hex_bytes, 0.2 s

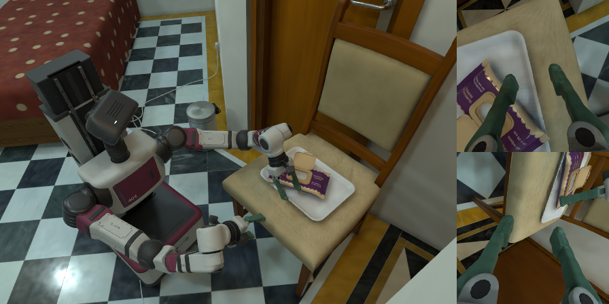R 34 872 478, 60 64 49, 50 -77 40, 60. L 174 903 634, 34 84 -43, -79 1 -62, 50. Camera 1454, -4 73 68, 100 6 0

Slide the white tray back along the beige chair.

8008008008008008006777B888566F80D80C7FB5A4
